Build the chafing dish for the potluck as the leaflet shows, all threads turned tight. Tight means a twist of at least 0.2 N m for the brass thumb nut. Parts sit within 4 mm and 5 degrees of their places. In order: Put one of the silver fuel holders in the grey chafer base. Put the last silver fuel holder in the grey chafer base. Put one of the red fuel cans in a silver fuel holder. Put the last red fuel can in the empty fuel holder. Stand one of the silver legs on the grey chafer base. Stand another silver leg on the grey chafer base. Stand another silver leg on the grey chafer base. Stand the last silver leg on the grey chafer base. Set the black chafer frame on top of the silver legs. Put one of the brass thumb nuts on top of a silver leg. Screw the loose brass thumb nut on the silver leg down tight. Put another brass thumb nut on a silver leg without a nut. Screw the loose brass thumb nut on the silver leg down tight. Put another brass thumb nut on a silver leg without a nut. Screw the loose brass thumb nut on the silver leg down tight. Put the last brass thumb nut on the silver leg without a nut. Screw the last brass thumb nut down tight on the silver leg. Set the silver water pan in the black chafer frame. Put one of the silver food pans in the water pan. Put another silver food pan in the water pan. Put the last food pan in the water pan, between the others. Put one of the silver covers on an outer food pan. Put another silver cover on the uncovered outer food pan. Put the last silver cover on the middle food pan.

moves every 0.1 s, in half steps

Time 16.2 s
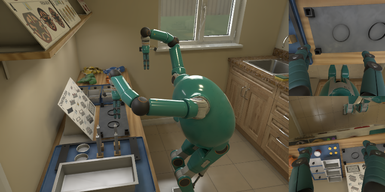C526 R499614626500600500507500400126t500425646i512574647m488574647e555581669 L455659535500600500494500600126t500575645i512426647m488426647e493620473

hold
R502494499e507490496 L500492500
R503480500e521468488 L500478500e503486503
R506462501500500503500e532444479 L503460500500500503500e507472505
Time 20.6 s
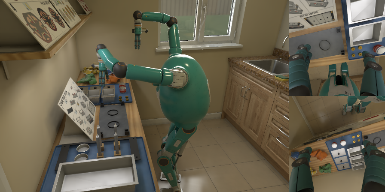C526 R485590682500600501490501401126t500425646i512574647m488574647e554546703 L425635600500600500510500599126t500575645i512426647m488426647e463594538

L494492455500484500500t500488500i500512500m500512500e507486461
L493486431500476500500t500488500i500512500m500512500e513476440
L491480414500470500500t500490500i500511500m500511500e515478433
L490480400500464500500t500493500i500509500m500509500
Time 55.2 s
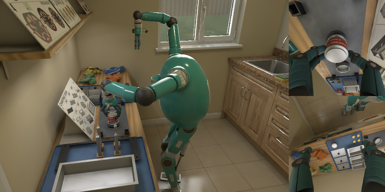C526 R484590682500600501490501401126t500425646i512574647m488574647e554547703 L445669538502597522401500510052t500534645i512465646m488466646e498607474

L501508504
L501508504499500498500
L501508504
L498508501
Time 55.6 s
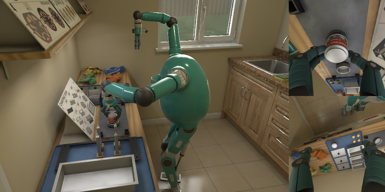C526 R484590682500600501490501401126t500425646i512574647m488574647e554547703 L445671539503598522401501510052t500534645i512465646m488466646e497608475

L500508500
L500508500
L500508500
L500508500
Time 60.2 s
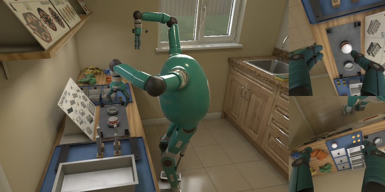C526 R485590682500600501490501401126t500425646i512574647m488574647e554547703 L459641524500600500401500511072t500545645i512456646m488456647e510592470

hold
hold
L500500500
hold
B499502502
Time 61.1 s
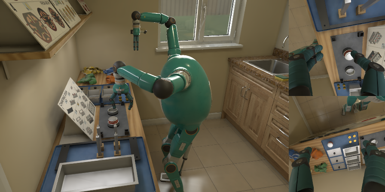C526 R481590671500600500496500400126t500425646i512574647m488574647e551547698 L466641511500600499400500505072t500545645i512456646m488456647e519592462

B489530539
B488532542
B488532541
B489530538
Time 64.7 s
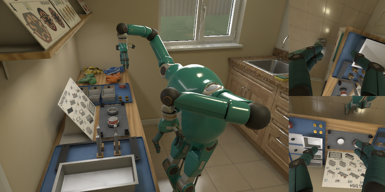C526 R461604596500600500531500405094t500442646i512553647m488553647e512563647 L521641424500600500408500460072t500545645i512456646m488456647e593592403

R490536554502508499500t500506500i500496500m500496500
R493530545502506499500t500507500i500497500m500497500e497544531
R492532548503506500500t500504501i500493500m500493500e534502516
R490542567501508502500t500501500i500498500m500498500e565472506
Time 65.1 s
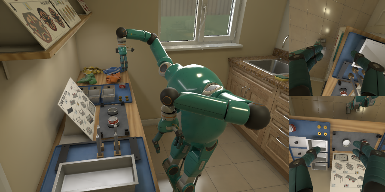C526 R459612607500600500527500404083t500448646i512548647m488548647e512572654 L521641424500600500408500460072t500545645i512456646m488456647e593592403

R487552585500510500500t500501500e568476507
R487558591500512500500t500511499i500492500m500492500e552490507
R484560591500512500500t500502500i500501500m500501500
R485556590501510502500
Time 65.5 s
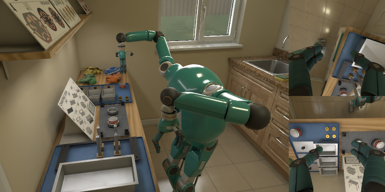C526 R456624627500600499519499402075t500453646i512545647m488545647e524568656 L521641424500600500408500460072t500545645i512456646m488456647e593592403

R486556587503510500500t500496500
R486556587503512500500
R484558588500512500500
R484558588500510500500
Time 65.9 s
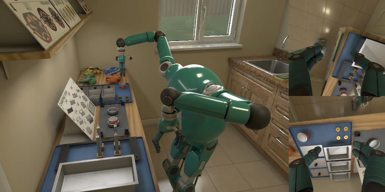C526 R453637646501600499511499401081t500450646i512549647m488549647e526568656 L521641424500600500408500460072t500545645i512456646m488456647e593592403

R484556588501510502500
R486556587501512502500
R487556588501512502500
R484558588501510502500
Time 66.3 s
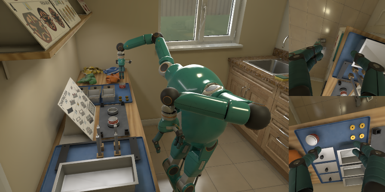C526 R450649665500600499502499400082t500450646i512549647m488549647e523571657 L521641424500600500408500460072t500545645i512456646m488456647e593592403

R484558588501510502500
R486556587502510499500
R488552583502510499500
R487548573501510502500
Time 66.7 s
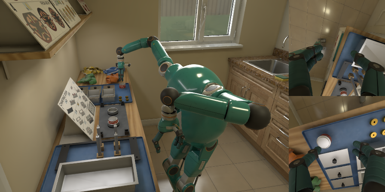C526 R447661683501600499495499400082t500450646i512549647m488549647e514578659 L521641424500600500408500460072t500545645i512456646m488456647e593592403

R488542564501508502500
R490536554501506502500
R493530545501506502500
R495522535
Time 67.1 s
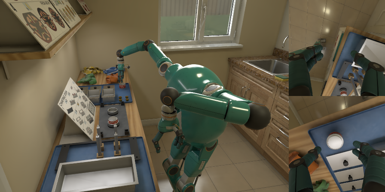C526 R445669695500600499490499400082t500450646i512549647m488549647e507585659 L521641424500600500408500460072t500545645i512456646m488456647e593592403

R496514524500504500500
R496506511
R500502503
hold
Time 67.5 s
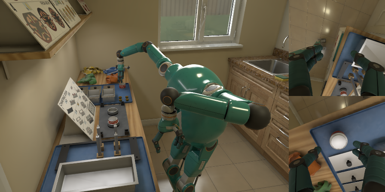C526 R444670697500600499489499401082t500450646i512549647m488549647e504588659 L521641424500600500408500460072t500545645i512456646m488456647e593592403

hold
R503516495
R505532491
R504540492
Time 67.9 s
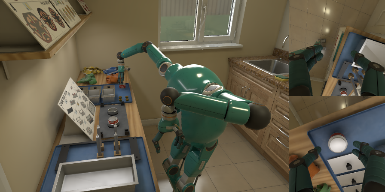C526 R445674696500600499489499401082t500450646i512549647m488549647e505588659 L521641424500600500408500460072t500545645i512456646m488456647e593592403

R501538494
R500532497
R503524500
R500514500
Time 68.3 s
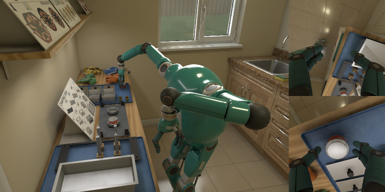C526 R446681695500600499489499401082t500450646i512549647m488549647e503590660 L521641424500600500408500460072t500545645i512456646m488456647e593592403

hold
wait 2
Rt500509500i500492500m500492500
Rt500513500i500488500m500488500
hold
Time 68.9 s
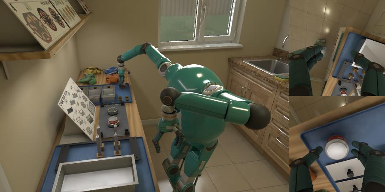C526 R445681695500600499489499401070t500457646i512543647m488543647e503591660 L521641424500600500408500460072t500545645i512456646m488456647e593592403

Rt500507500i500488500m500488500
Rt500500499i500499500m500499500
Rt500505499i500496499m500496499
Rt500510498i500493499m500493499
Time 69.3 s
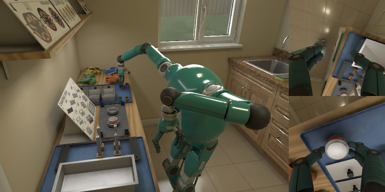C526 R445681695500600499489499401055t500463645i512535647m488535646e503591660 L521641424500600500408500460072t500545645i512456646m488456647e593592403

Rt500515497i500489498m500489498
hold
Rt500514497i500489498m500489498
R500490500
R500476500
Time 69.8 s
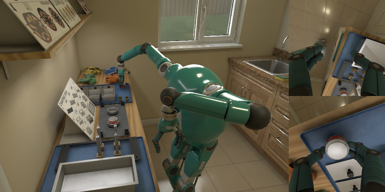C526 R445680695500600499489499401052t500465645i512534646m488534646e503590660 L521641424500600500408500460072t500545645i512456646m488456647e593592403

R500458490500498500500
R500446472502496499500
R499448449502494499500
R496460423500490500500
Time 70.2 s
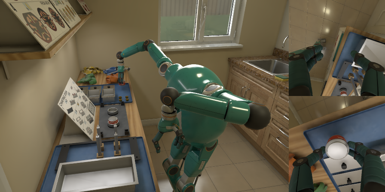C526 R445670689500600500491500400052t500465645i512534646m488534646e508584659 L521641424500600500408500460072t500545645i512456646m488456647e593592403

R495468406500488500500e531472500
R496472400500486500500
R494474399497486500500
R496478400499488498500
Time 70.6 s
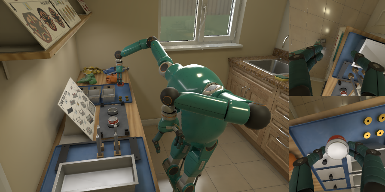C526 R444664668500600500502500400051t500465645i512534646m488534646e513579659 L521641424500600500408500460072t500545645i512456646m488456647e593592403

R494478401500488500500
R494482399499486498500
R496484397497486500500
R494488399497488500500
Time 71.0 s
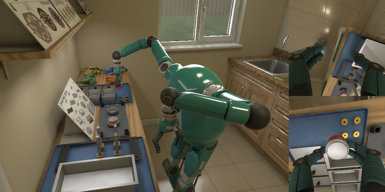C526 R443660646500600500511500401051t500465645i512534646m488534646e513578658 L521641424500600500408500460072t500545645i512456646m488456647e593592403

R494492399500488500500
R493496397500486500500
R495498396499486498500
R496500397499486498500
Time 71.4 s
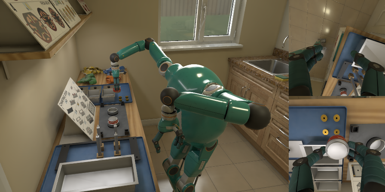C526 R442659623500600500521500402051t500465645i512534646m488534646e506582658 L521641424500600500408500460072t500545645i512456646m488456647e593592403

R494504399500486500500
R494508399498486501500
R494510399497488500500
R494510399499488498500e431550469
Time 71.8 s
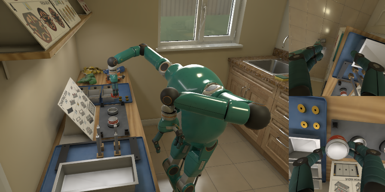C526 R441660601500600500531500405051t500465645i512534646m488534646e493593654 L521641424500600500408500460072t500545645i512456646m488456647e593592403

R494510407500488500500
R494510417498488501500
R498518434500492500500
R498526453500494500500
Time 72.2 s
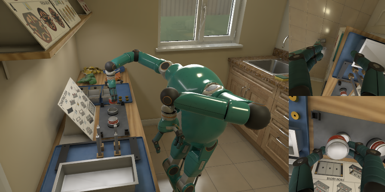C526 R440663583500600500538500408051t500465645i512534646m488534646e480602646 L521641424500600500408500460072t500545645i512456646m488456647e593592403

R499534470
R500532487
R500522497
hold
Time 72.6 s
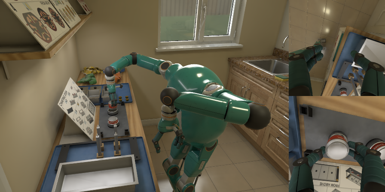C526 R439670579500600500540500408051t500465645i512534646m488534646e477606644 L521641424500600500408500460072t500545645i512456646m488456647e593592403

hold
hold
R500502497
R499504496
R496506495
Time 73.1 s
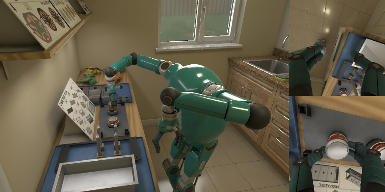C526 R439670579500600500540500408051t500465645i512534646m488534646e477607643 L521641424500600500408500460072t500545645i512456646m488456647e593592403

R496506495
R497508497
R499508498
R500508500
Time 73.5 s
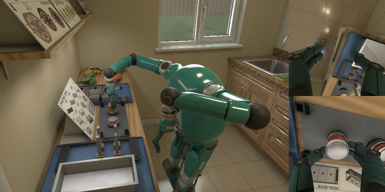C526 R439672578500600500540500408051t500465645i512534646m488534646e476608643 L521641424500600500408500460072t500545645i512456646m488456647e593592403

R500508500
R500508500
R500508500
R500508500
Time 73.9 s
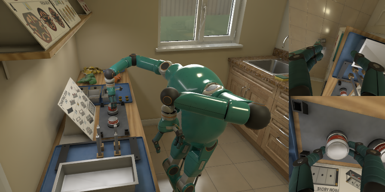C526 R439674578500600500540500408051t500465645i512534646m488534646e476609643 L521641424500600500408500460072t500545645i512456646m488456647e593592403

R500508500
R500510500
R500512500
R500510500
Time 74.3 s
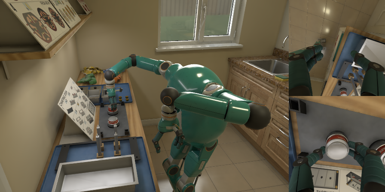C526 R439676578500600500540500408051t500465645i512534646m488534646e476610643 L521641424500600500408500460072t500545645i512456646m488456647e593592403

R500506500
R500504500
R500504500
R500504500
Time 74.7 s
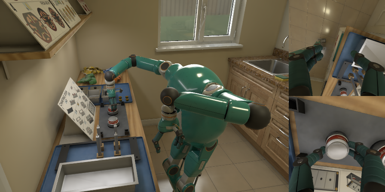C526 R439678578500600500540500408051t500465645i512534646m488534646e476610642 L521641424500600500408500460072t500545645i512456646m488456647e593592403

R500504500
R500504500
hold
hold
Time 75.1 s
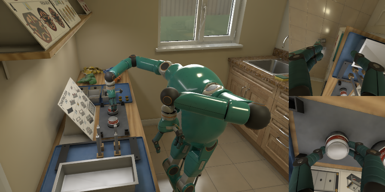C526 R439679578500600500540500408051t500465645i512534646m488534646e476611642 L521641424500600500408500460072t500545645i512456646m488456647e593592403

R501500502
hold
R500500500
hold
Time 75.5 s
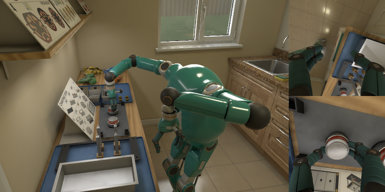C526 R439679578500600500540500408051t500465645i512534646m488534646e476611643 L521641424500600500408500460072t500545645i512456646m488456647e593592403

Rt500507499i500494499m500495499 L491500505500498500500t500491500i500509500m500508500
Rt500501500i500500501m500500501 L476500515500494500500t500487500i500512500m500512500
Rt500498500i500502500m500502500 L458500527500490500500i500512500m500512500
R500498500t500497500i500503500m500503500 L442502537500486500500t500490500i500511500m500512500
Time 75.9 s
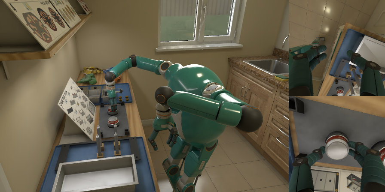C526 R439679578500600500540500408055t500463645i512535647m488535647e476611643 L515641428500600500410500455049t500533645i512467646m488467647e586594402

R500490500t500496500i500504500m500504500 L432502543500482500500t500497500i500503500m500503500
R500476500t500492500i500508500m500507500 L421502549501480502500t500498500i500502500m500503500
R501456502500498500500m500507500 L415502551501480502500t500497500i500502500m500502500
R503436500500496500500 L415502554500480500500t500492499i500506499m500506499
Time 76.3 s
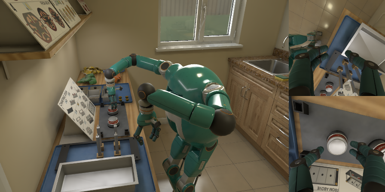C526 R439671578500600500541500409069t500456645i512542647m488542647e476609643 L498642439500600500418500443041t500529645i512471646m488471647e565598403

R514420501500482500500 L417502553500478500500t500498500i500501500m500502500
R531414503500464500500 L417504553500478503500t500494499i500505499m500506499
R541418505500452500500 L418504552500480503500t500503501i500500501m500499501
R543428506500446500500 L421504549500480500500
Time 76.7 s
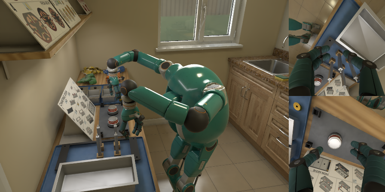C526 R446654579500600500564500424071t500455645i512543647m488543647e479601645 L479642450500600500428500430034t500526645i512474646m488475646e545600411

R541440505502450499500 L427504547500482500500t500503501
R534450503502458499500 L433504542500484503500m500499500
R527460501500466500500 L444502536500486503500
R521470501500476500500 L454502530500488500500
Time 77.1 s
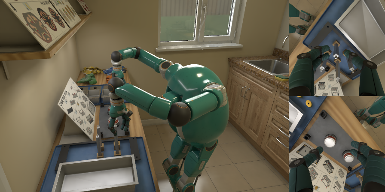C526 R452643580499600500584500446071t500455645i512543647m488543647e483596647 L466643459500600500437500422038t500528646i512473647m488473647e531601421

R514482501500484500500 L463502525500492500500
L471502518501494502500
R500498500 L482502510501496502500
L493502504
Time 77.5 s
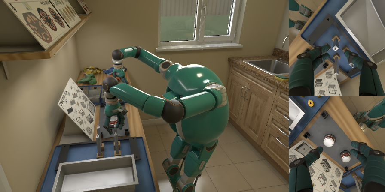C526 R454642580500600500587500450071t500455645i512543647m488543647e483595648 L460643462500600500440501420038t500528646i512473647m488473647e525601427

hold
hold
L500518503498496501500
L497536505500494500500
L498546504500494500500
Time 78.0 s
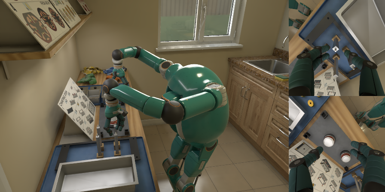C526 R454642580500600500587500450071t500455645i512543647m488543647e483595648 L460647463500600500442500418038t500528646i512473647m488473647e525603427

L498544501
L500536500
L501526502
L500514500
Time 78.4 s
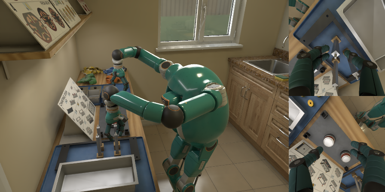C526 R454642580500600500587500450071t500455645i512543647m488543647e483595648 L460655463500600500443500418038t500528646i512473647m488473647e525607426

L500506500
hold
hold
Lt500491500i500509500m500509500
Lt500487500i500513500m500513500
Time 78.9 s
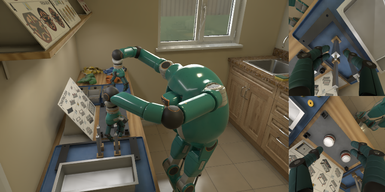C526 R454642580500600500587500450071t500455645i512543647m488543647e483595648 L460656463500600500443500418031t500524646i512476647m488476647e525607426

Lt500487500i500513500m500513500
Lt500497499i500503499m500503499
Lt500494498i500506498m500505498
Lt500491496i500508497m500507497
